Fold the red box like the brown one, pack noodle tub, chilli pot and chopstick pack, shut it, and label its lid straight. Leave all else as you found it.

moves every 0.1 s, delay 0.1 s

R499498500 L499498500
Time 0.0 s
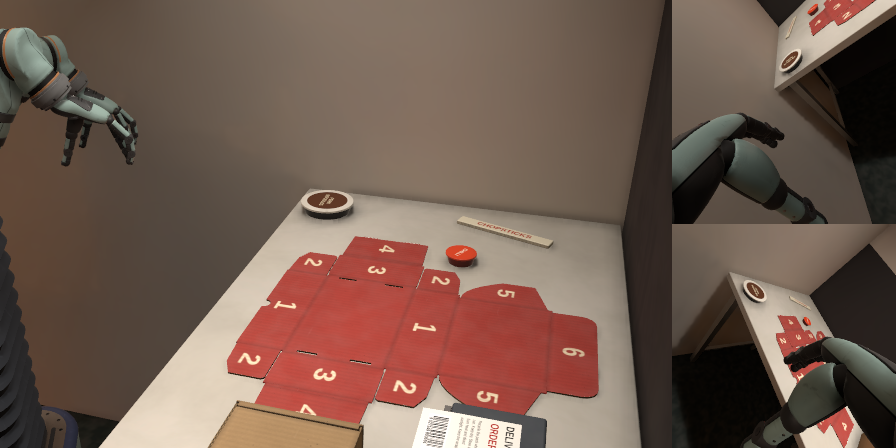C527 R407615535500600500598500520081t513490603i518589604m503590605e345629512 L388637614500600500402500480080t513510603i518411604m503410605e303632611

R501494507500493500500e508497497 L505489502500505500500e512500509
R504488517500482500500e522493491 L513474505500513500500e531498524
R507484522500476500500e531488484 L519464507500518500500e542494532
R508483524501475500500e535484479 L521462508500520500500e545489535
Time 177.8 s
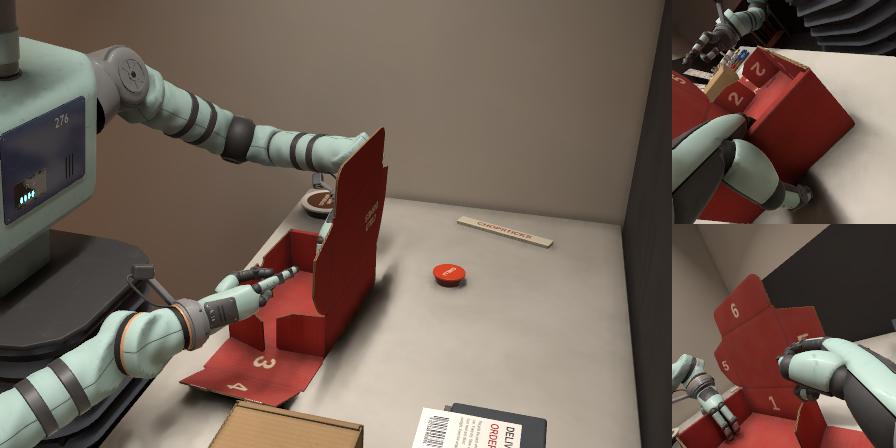C527 R476637472523522595596478482000t528568579i524594601m505533558e387645391 L502666532498600495535505593042t513487605i518434605m503432605e456630598

R498499500498500500500m500501496
R488500496490499503500t500498500i500499500 Lm500499501
R478501493481499506500
R476504494477499508500 Lt500502500
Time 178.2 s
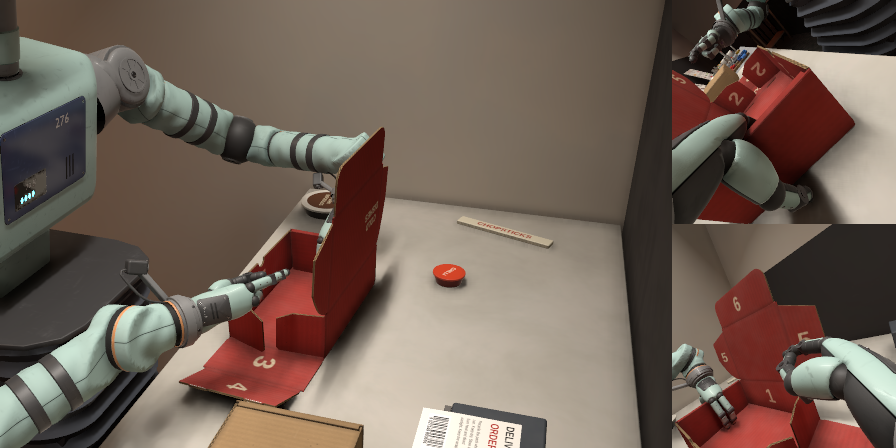C527 R470639470521542588597481486000t528566579i524592602m505534554e385642387 L502666532498600495535505593042t513488605i518434605m503432605e456630598

R478507496476499508500 Lt500503500m500499501
R482509497476499508500 Lm500500501
R486511498476499508500
R490513500476499508500
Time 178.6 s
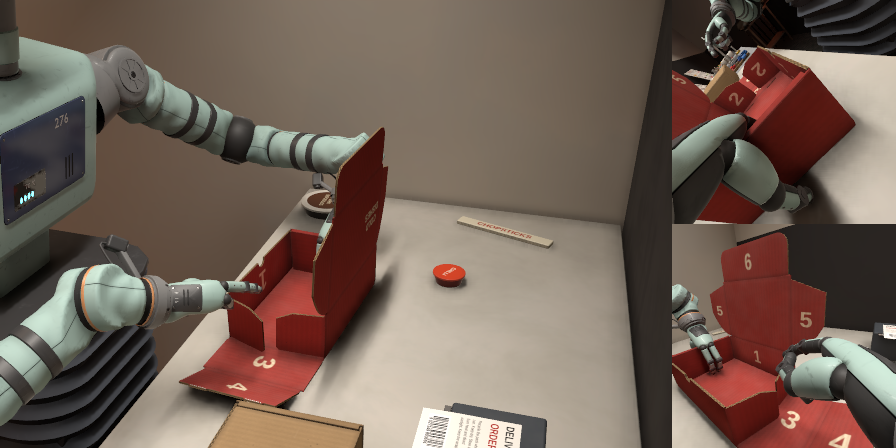C527 R462645468513573567599490493000t528566579i524592602m505534554e389636383 L502666532498600495535505593042t513488605i518434605m503433605e456630598

R494514502478499508500e532489501
R497518503486499505500
R499522503494499501500 Lt501503500i500501500m500500501
R500526505
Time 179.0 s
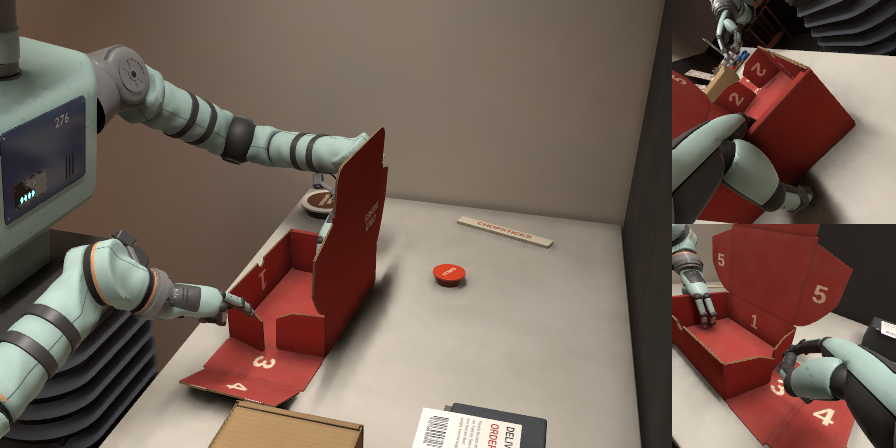C527 R461653468507584554600494495000t528566579i524592602m505534554e396636384 L502666532498600495535506593042t513488605i518434605m504432605e456630598

R501527508
R504518513
R506506516 Li500500499m500501501
R506501517
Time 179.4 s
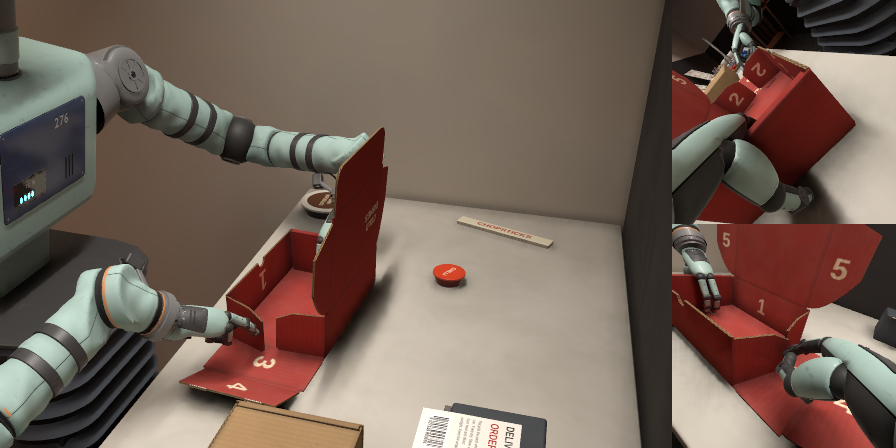C527 R462661473507584554600494495000t528566579i524592602m505534554e396642390 L502666532498600495535506593042t513489604i518435605m503433605e456630598

R506500518 Lt500503500i500499500
R506500518
R505499517
R503498510
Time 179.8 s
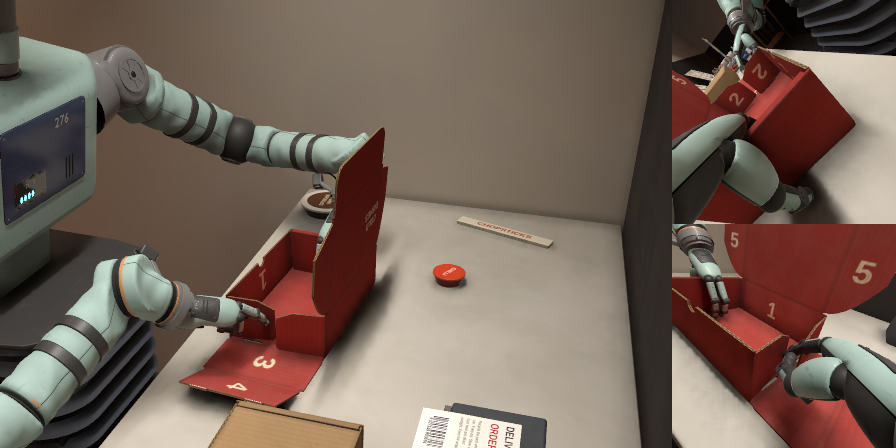C527 R465661481507584554600494495000t528566579i524592602m505534554e401646397 L502666532498600494535506593043t513489604i518434605m504433605e456630598

R500499502 Lm500501500
R497498491
R495497481 Lm500502500
R494496477e489485477
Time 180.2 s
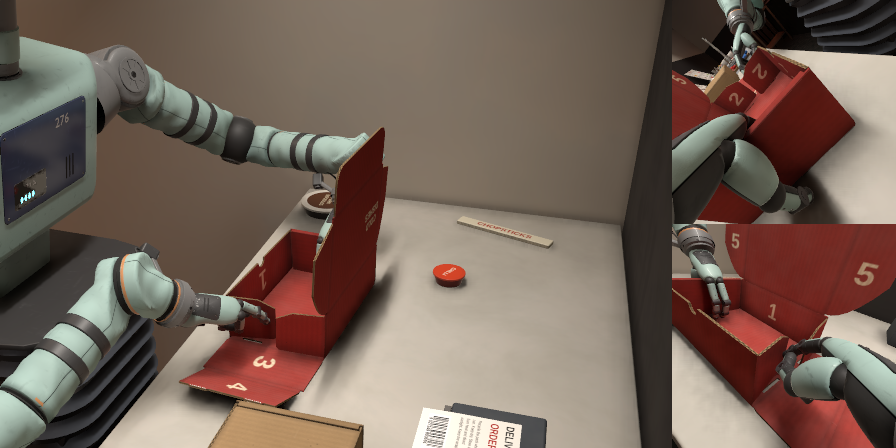C527 R464661476508584554600494495000t528566579i524592602m505534554e398644394 L502666532498600495535505593043t513489604i518434605m504432605e456630598

R494494477
R495492478 L500504502i500499500
R495492480
R497495488 Lm500503501
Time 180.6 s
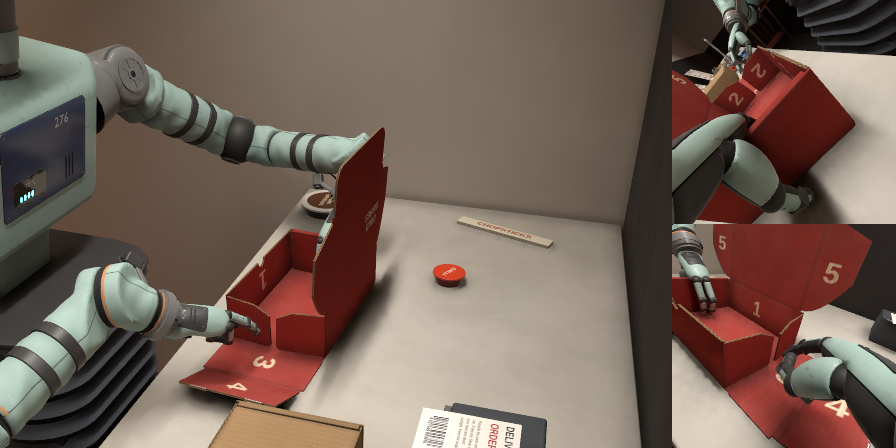C527 R461658467508584554600494495000t528566579i524592602m505534554e393637385 L502666532498600495535505593043t513489604i518434605m504432605e456630598

R499497496
hold
Lt499502500
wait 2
Lm499504500
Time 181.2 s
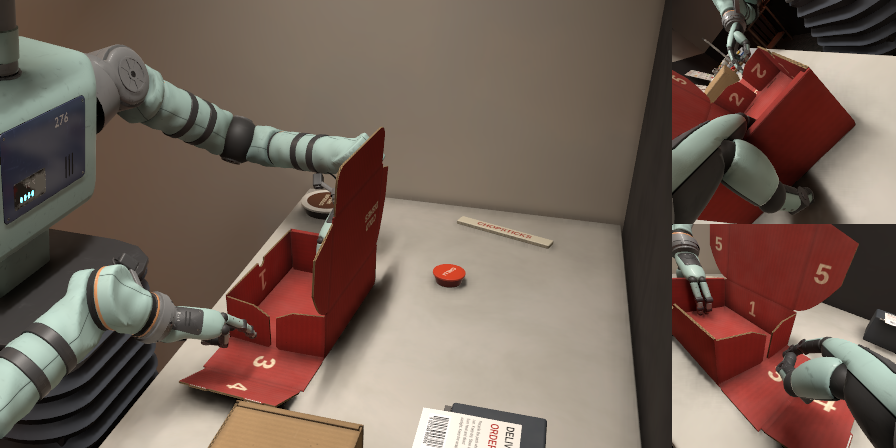C527 R461658466507584554600494495000t528566579i524592602m505534554e392636384 L502666532498600495535506593043t513489604i518433605m503433605e456630598

hold
R499499501
Lt499502501
L500504502m500504501
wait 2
R507488473500503501500 Lt499502500
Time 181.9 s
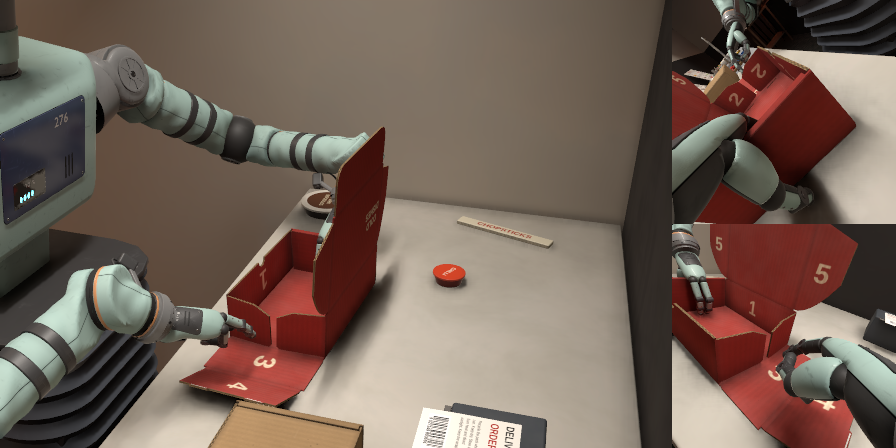C527 R461657465507584554600495495000t528566579i524592602m505534554e392636384 L502666532498600495535505593043t513489605i518433605m503434606e456630598

R514477446500505501500
R513479445500505500500
R510486456501506500500
R507492470500506501500 Lm501502500
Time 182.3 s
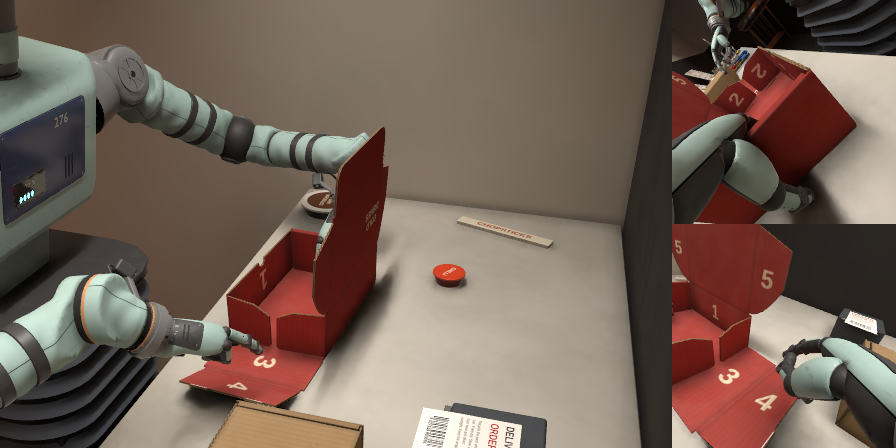C527 R466649442512583554599495486000t528566579i524592602m505534554e385619371 L502666532498600495535506593043t513489605i518433605m503434606e456630598

R503498483500507501500
R494508494501514502500
R484517501501522502500 Lt499501499
R472529509501525502500 Lm500502500
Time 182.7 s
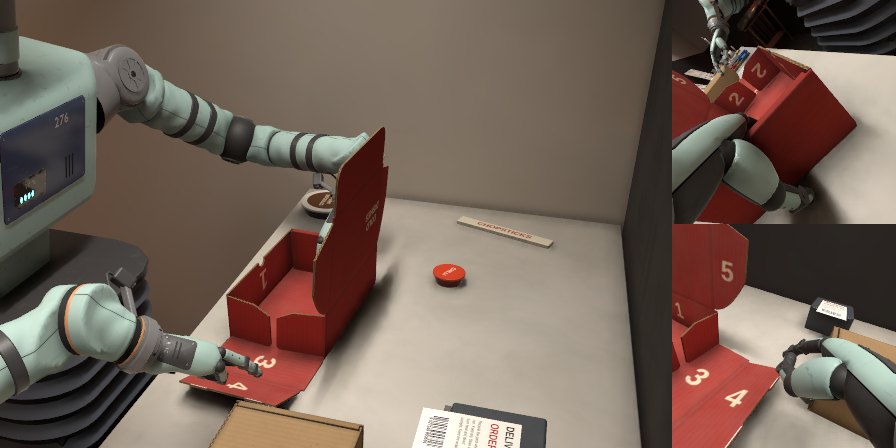C527 R462655439522583551592499462000t528566579i524592602m505534554e379624373 L502666532498600495535505593043t513489604i518433605m504434605e456630598

R466536515501524502500
R478527515500516501500e479538529
R495515512e497519517
R503511511 Li500501500
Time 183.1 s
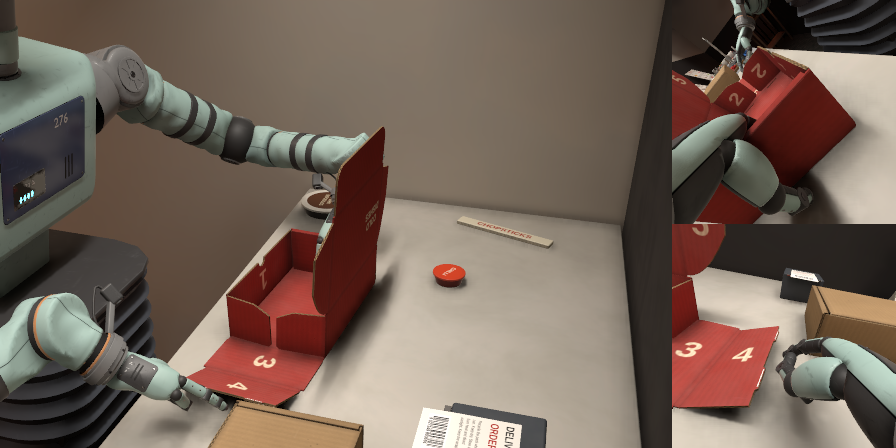C527 R455665444531583547584500445000t528566579i524592602m505534554e370640385 L502666532498600494535506593043t513489604i518433605m503434605e456630598

R503510510 Lt499501501
R501505506
R500501502 Lm500502501
Li500500501m500500501
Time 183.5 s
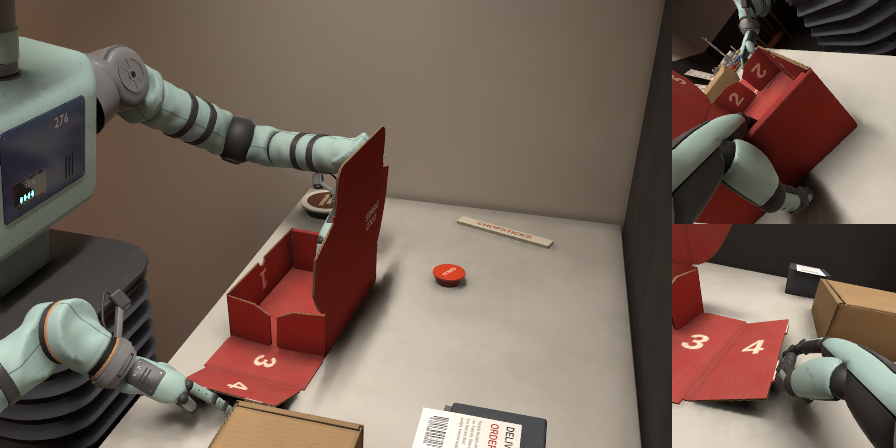C527 R456668447531583547584500445000t527566579i524592602m505534554e370643387 L502666532498600495535505593041t513488604i518434605m504435605e456630598

R500499501
R501498503
R504495511 Li500499500
R507493520t500499501 Lm500499500
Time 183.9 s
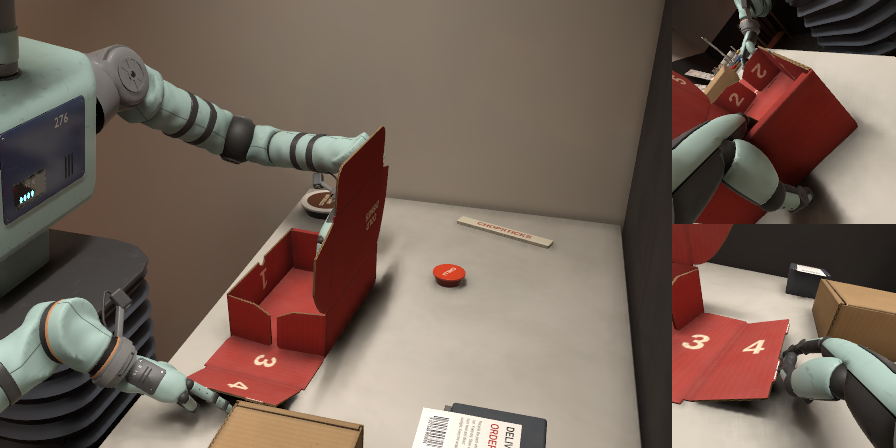C527 R457667448531583547584500445000t527567577i524592602m505534554e372644389 L502666532498600495535505593039t512488605i518436605m504436605e456630598

R508493525t501498503 Lm500497500
R508496526500499501500e520515520 Li500495500m500496501
R508504525e518512518 Lm500497501
R508511522t503490512 Lm500498500
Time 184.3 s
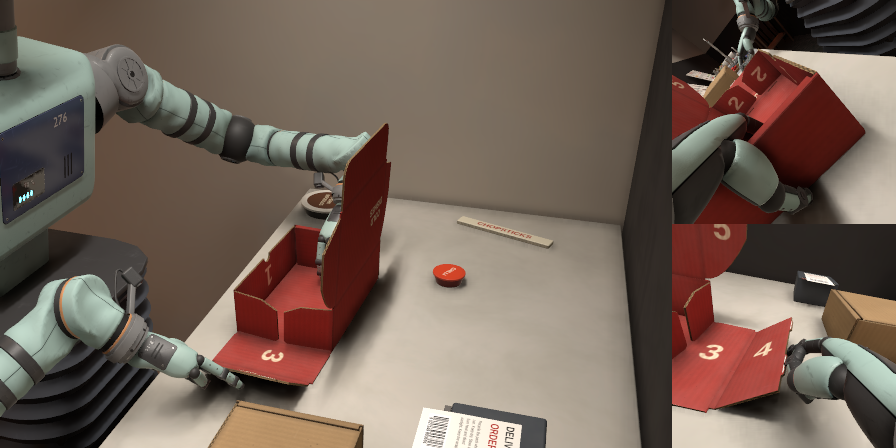C527 R460663456533582547583498444000t525575567i524595600m505534554e378649395 L502666534498600493535507593045t511490604i518432605m503433606e456630598

R508513522t504487515 Li500501500
R502500499500500501500t504484519i500497501 L502500500501500500500t501499500i500501500m500500499
Rt503487514 Lm500501500
Ri500499501 Lt500498500
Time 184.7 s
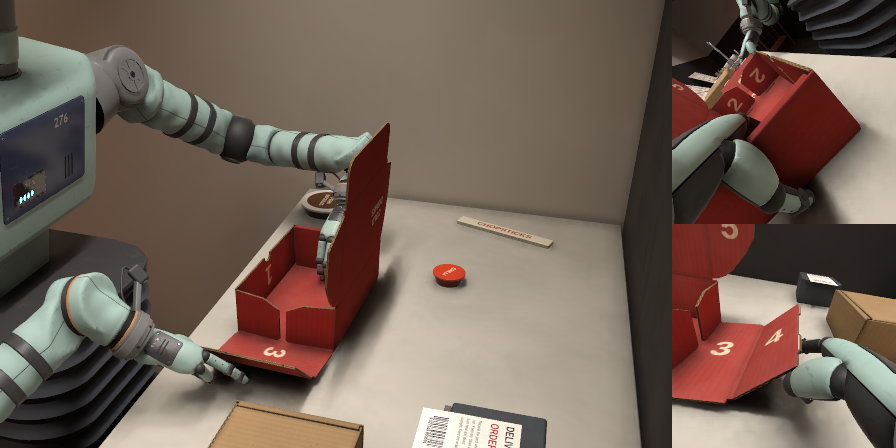C527 R461664456533582547583499444000t529561584i524593601m505534554e378650397 L503666534497600493535508593044t514489604i518433605m504433605e456629599

Rt500496502
R497498500t500497502
Rt499499501 Lt499499500
Rt499501499
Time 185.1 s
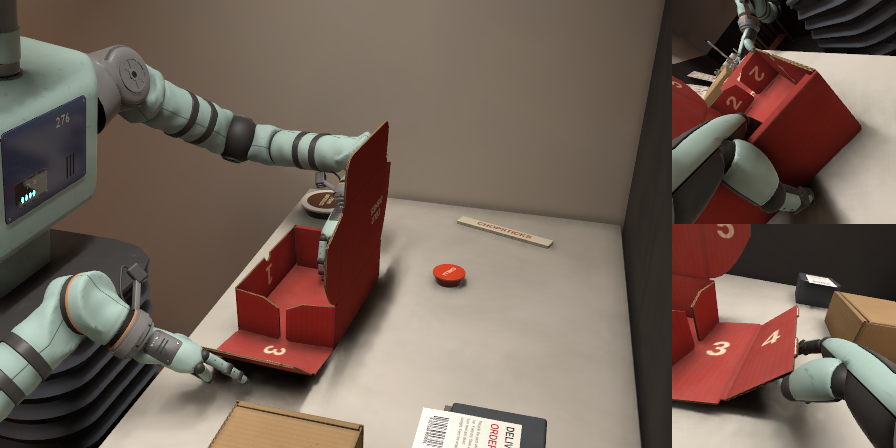C527 R460664457533582547583499444000t529558587i524592602m505534554e378650397 L503666534497600493535507593043t513489604i518433605m503433605e456629599

R500499497499496499500t499502498 Lt499499500
R501501493497488498500t499503497e504478473
R502502490496483497500t499504497e505469465
R502501488496482496500t499504496e505467467
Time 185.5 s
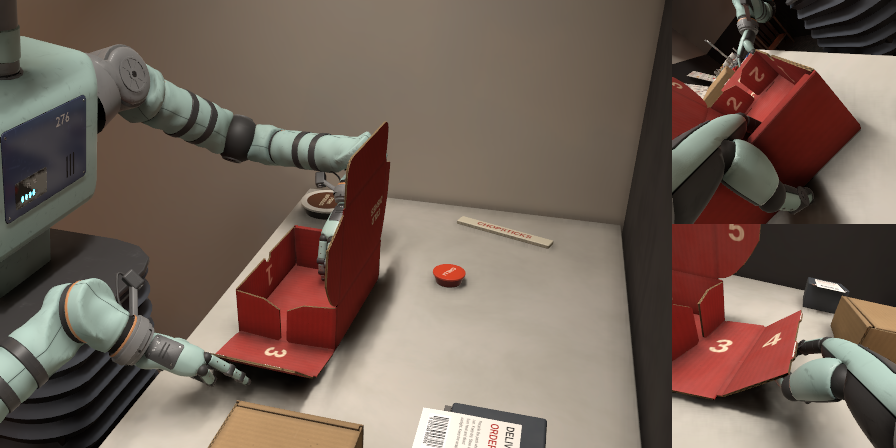C527 R461665453527583548592493461000t528561583i524592602m505534554e379642387 L503666534497600494535507593043t513489604i518433605m503433605e455629599

R502501488496483496500t500505495e505468471
R502502489496483497500
R502502490496482497500
R502501490496482496500t500501499 Lt499498500
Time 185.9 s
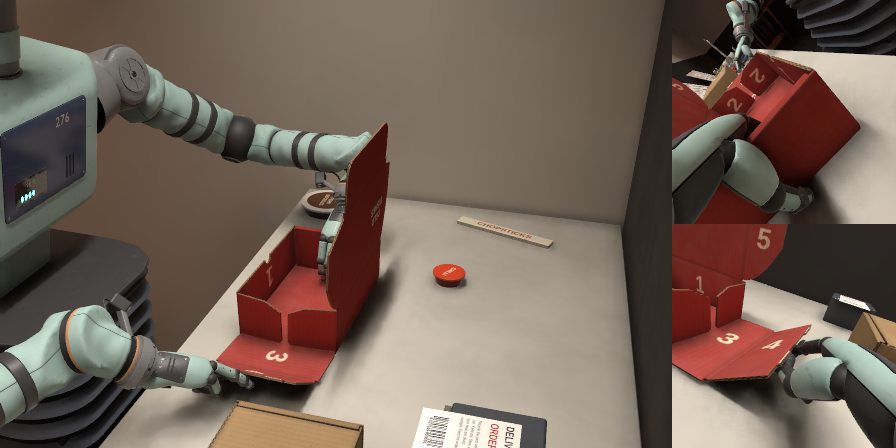C527 R462666448518586549598487488000t528565579i524592602m505534554e381628376 L503666534498600494535507593043t513489604i518433605m503433605e456629599

R502502490496482497500 L499500500
R502502490496482497500 L499501500
R502501490496482497500 L499502500
R502501490496482497500 L499503500
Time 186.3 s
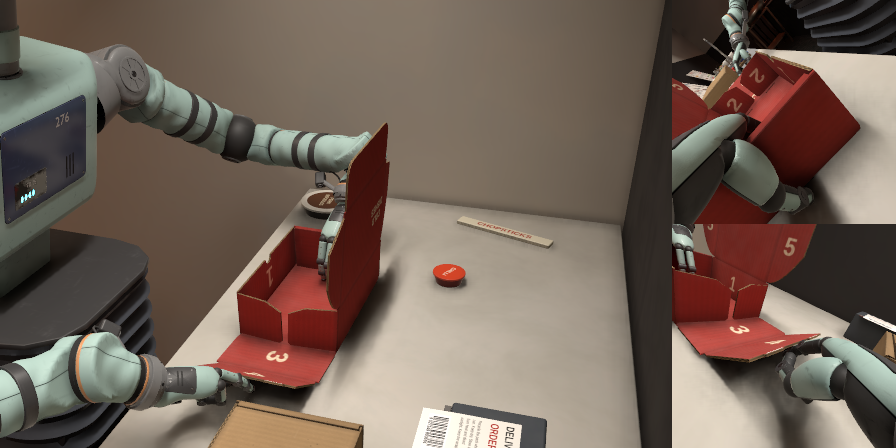C527 R462667444508588546597482517000t528565579i524592602m505534554e386615369 L502666534498600494535506593043t513489604i518433605m503433605e456629599

R502502491496482497500 L499504500
R502502491496482496500 L500505500
R502500493497487497500
R501499496
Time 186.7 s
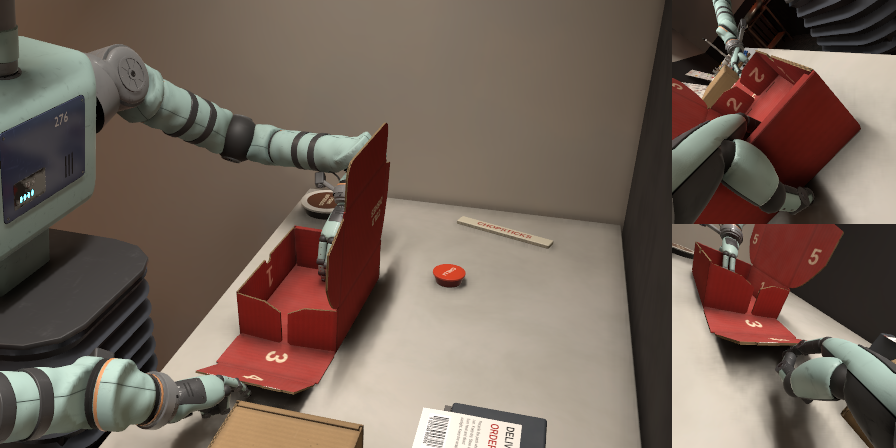C527 R463668440503590543590479538000t528565579i524592602m505534554e395600367 L503666534498600494535506593043t513489604i518433605m504434605e456629598

R500499500
Lt498497500
hold
R502496506
R506493516500499500500i500501499
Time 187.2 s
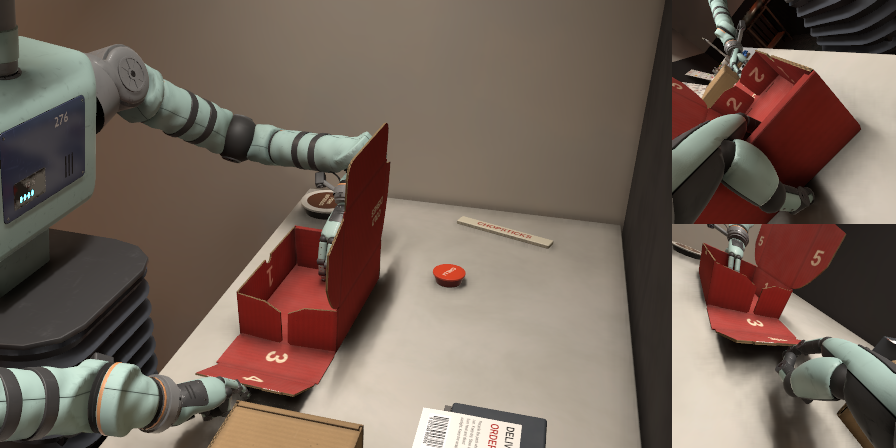C527 R463668440503590543590479538000t528565579i524592602m505534554e396599367 L503666534498600495535506593043t513489604i518433605m504434605e456629598

R508494521 Lm500499500
R508499519i501501499
R506505516
R504508514 Lt497497500
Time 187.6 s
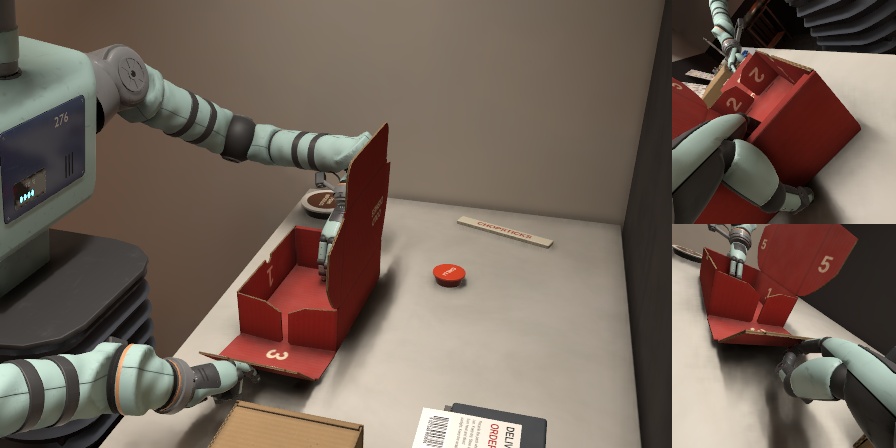C527 R467668448502590543590479539000t528565579i524592601m505534554e401605370 L503666534498600495535506593043t513489604i518433605m504434605e456629598

R503504512
R502494509i500499500
R502485508499499499500 Lt497497501
R504479509498496498500i500499501 L499505500m500499501
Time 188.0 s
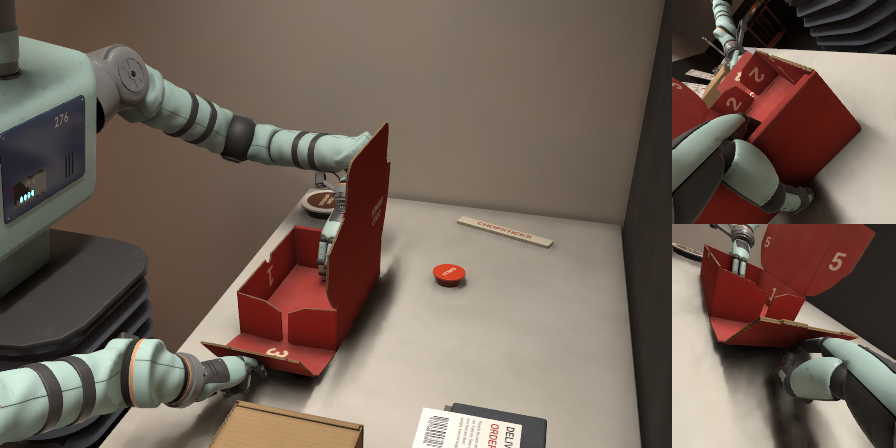C527 R468668452502590543590479539000t528565579i524591602m505534554e402608371 L503666534498600495535506593043t513489604i518433605m504433605e456629598

R505477510496490497500i501499501e523471502
R507478511494482494500i501501500e533455506 Lt497497500
R509480512492478491500i502504499e540444513
R510481515492476491500e547433525
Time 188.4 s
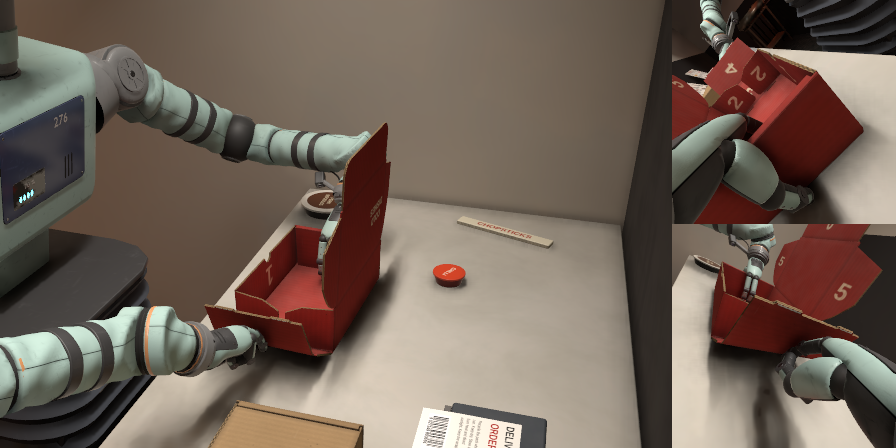C527 R471659456501593537579476557000t528565579i523588603m505534554e415591374 L503666534498600495535506593043t513488605i518433605m504433606e456629598

R511483517492476491500i502505498e553421543
R515484516491478490500e550419559
R514485516491479491500e539436563 Lt497497499m499500500
R514486518492480492500i501504498e528456559
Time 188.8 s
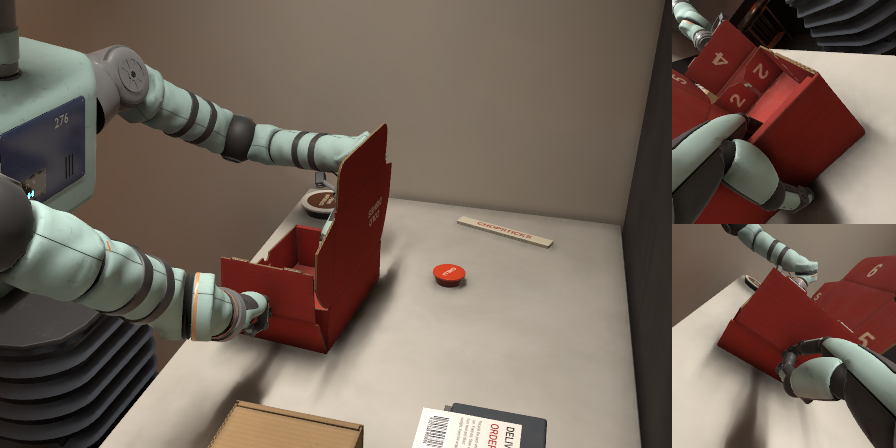C527 R476652463504596526550476583000t528565579i524591602m505534554e435560395 L503666534498600495535506593043t513488605i518433605m504432606e456629598

R513487519493484494500e518471547 Lm499501500
R510485520496491497500e510480534
R506488516
R502494507i500502500 Lt497498500
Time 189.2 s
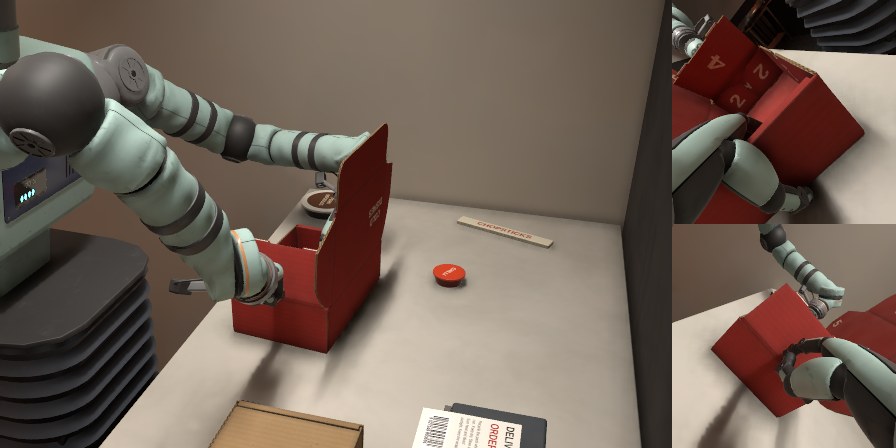C527 R482646471506598519531480593000t528565579i525593601m505534554e441551410 L503666534498600494535506593042t513488604i518433605m503433605e456629598

R500498501
hold
Ri500503499
Rt500499502i499500500 Lm501500500
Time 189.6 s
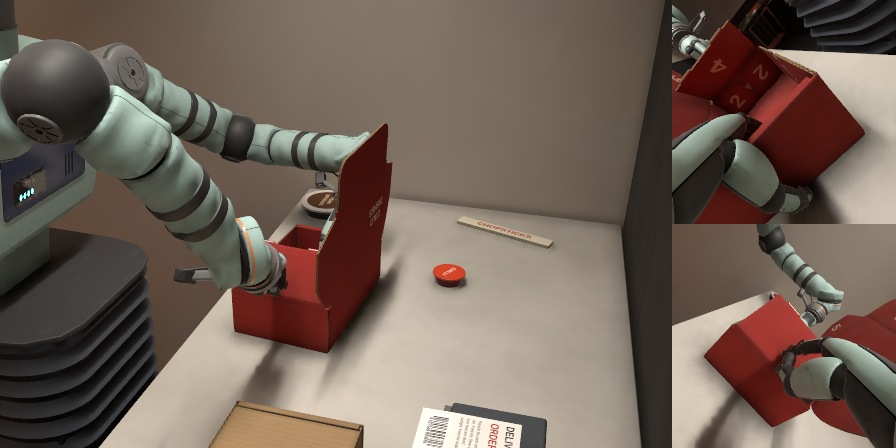C527 R482646472506598519531480593000t528565579i525593602m505534554e441551410 L503666534498600494535506593042t513488604i518433605m503433605e456629598

Rt499488512i497499500m500498509
Rt495463525i496498501m499509534
Rt490441524i496497502m499535548 Lt497498501
Rt489445513i496495502m498555538
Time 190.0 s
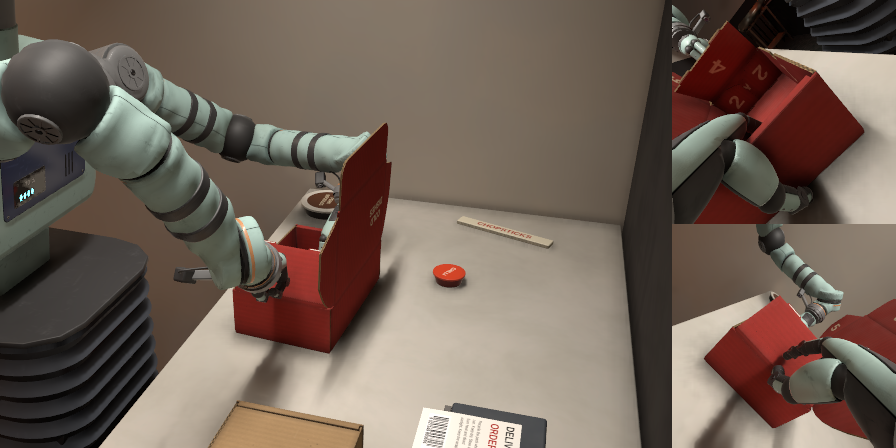C527 R482645472506598520531479593021t524533604i521592603m504541588e441551410 L503666534498600494535506593042t513488604i518433605m504433605e456629598

Rt489459500i497496502m499546517
Rt493476495i497499500 Lt497499500
Rt496487497i498500500m500510499
Ri498501500
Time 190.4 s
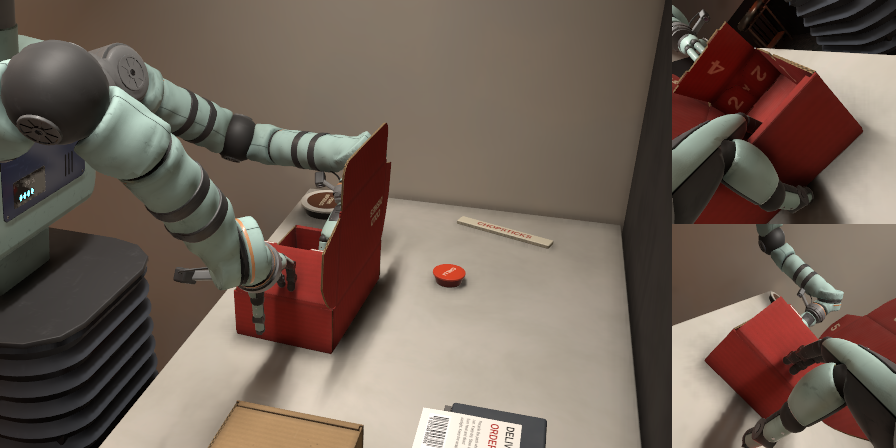C527 R482646472507598519531479593081t513490603i518588604m503587606e441551410 L503666534498600495535506593042t513488605i518433605m504433605e456629598

Ri499500500
Ri499501500m501504500
Ri500501500 Lm499500500
Rm501505499
Ri501500500
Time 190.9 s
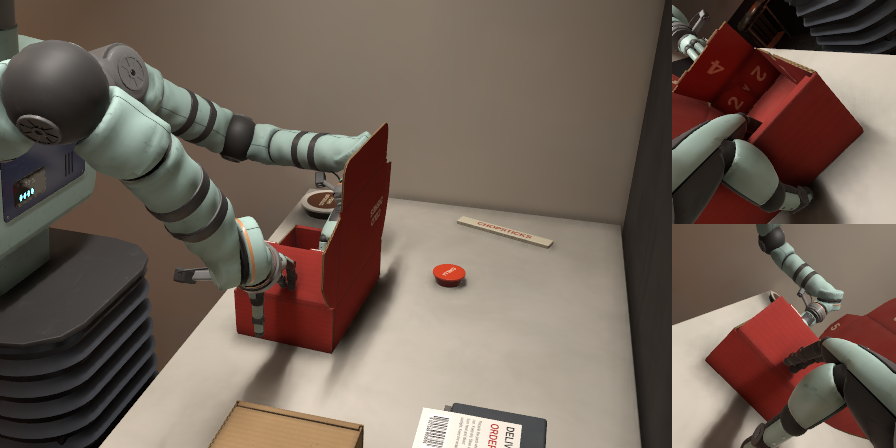C527 R482646471507598519532480593081t512489603i517589604m504587606e441551410 L503666534498600495535506593042t513488605i518433605m503433605e456629598

R496501504505501498500t500510501i501495501m500496499
R488504508515504495500t500516502i501490501m500490500 Lt497500500
R488507507521505493500t500515501i500490500m500488500
R496508503521503492500t500512500i500493499m500488500
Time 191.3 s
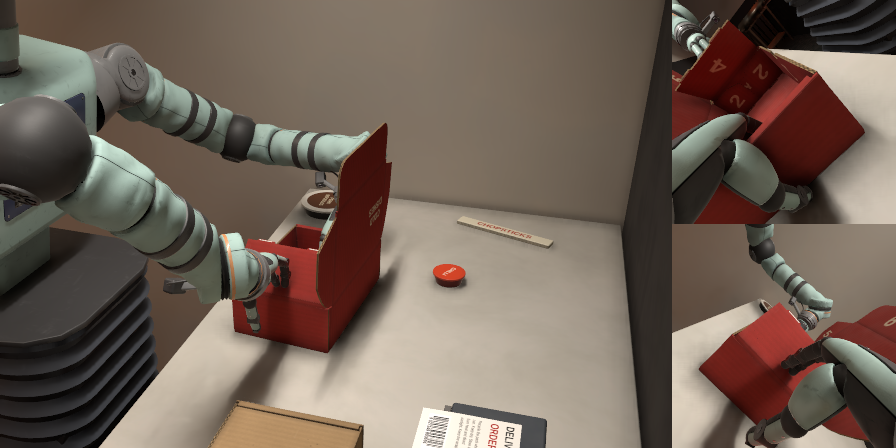C527 R479648475516590540533457584059t513504605i517577606m504576605e436569393 L503666534498600495535506593042t513489604i518433605m503433605e456629598

R502507506517501493500t500510500i500492499m500488500 Lm501500500
R505506513512500495500t500511500i500489500m500488500
R506504517507500497500t500504500i500488500m500495500
R506504518502500499500t500503500i500495500m500495500
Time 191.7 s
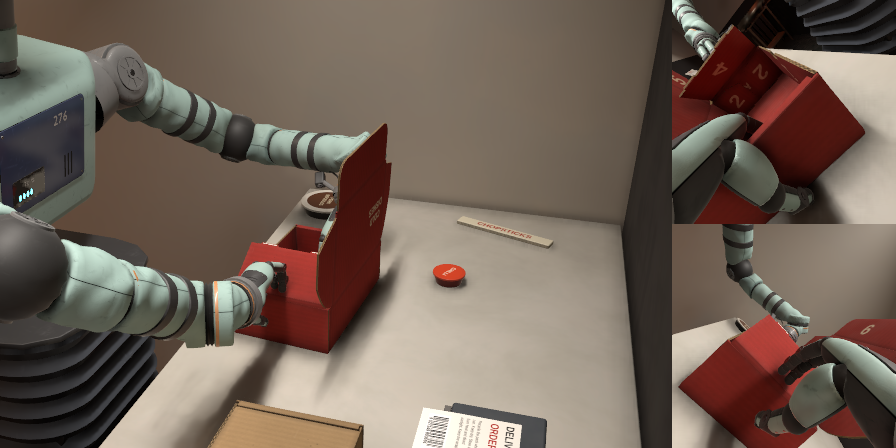C527 R481649479522582553530442576038t512514605i517565605m504563604e434584388 L503666534498600494535506593043t513489604i518433605m504434605e456629598

R505504517497500501500t500499500m500501501
R505504515492500503500t501510498i500495499m500498500
R505504513488500505500t502519496i500488498m500495500
R504504511485500506500t501512498i500493499m500496500
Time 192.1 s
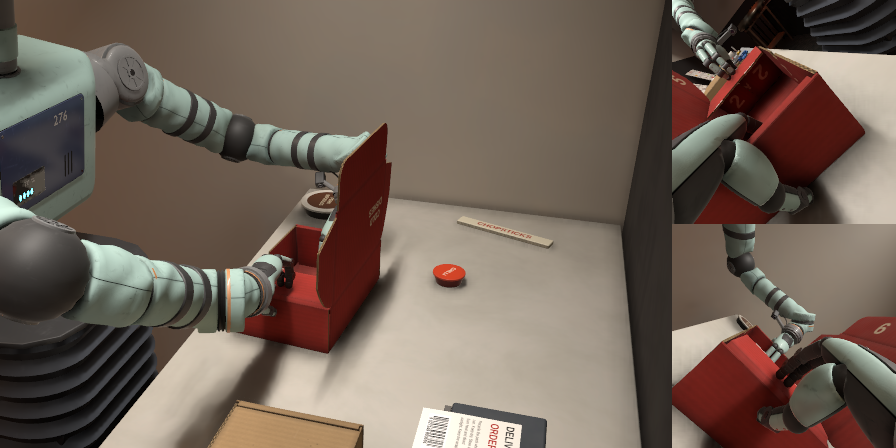C527 R483650485518587545532451581026t513521604i517559604m504561604e439584394 L503666534498600494535506593042t513488604i518433605m504434605e456629598

R502505508485500506500t499495501i500503501m500501501
R501507506488500505500t499494501m500503501
R501510505490500503500t500495501i501505501m500503501
R501510502492500503500t500498500i501503500
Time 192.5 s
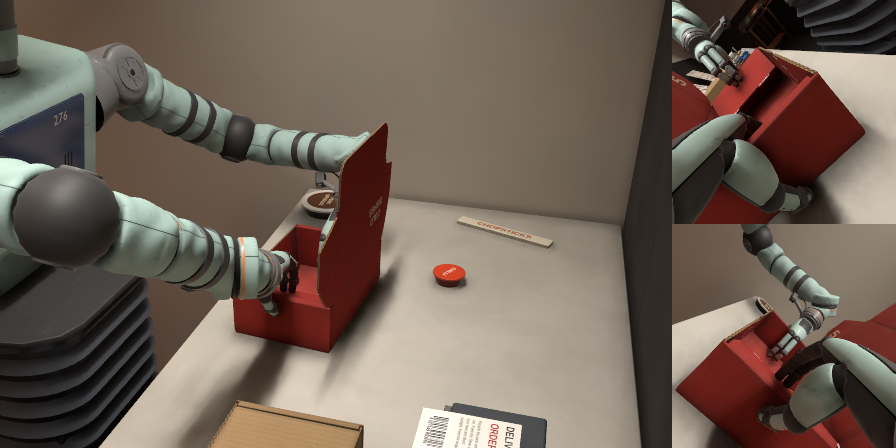C527 R483654487511596527536471589036t512514605i518563605m504563605e444577401 L503666534498600494535506593042t513488604i518433605m504434605e456629598

R500510499494500503500
R499510499
R499512498498500500500t501503500
R499513496t501509499i499495500m500498500 Lt497501501
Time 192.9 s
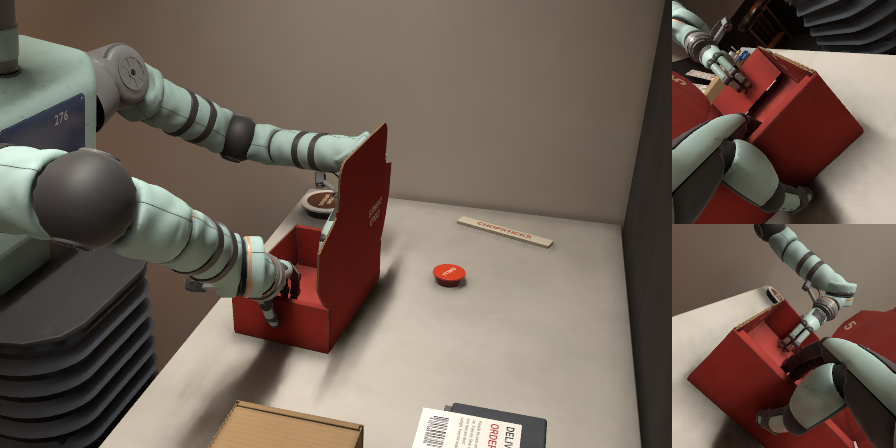C527 R483658486509597522536476590037t512514605i518564605m504564605e446576405 L503666534498600495535506593042t513488604i518433605m504433605e456629598

R498512497500500500500 Lm499500500
R499511498501500500500t500507499i499494499m500496499 L499505500
R499508498t500507499i500495499m500496499
R499504499501500500500t500507499i500494499m500496499
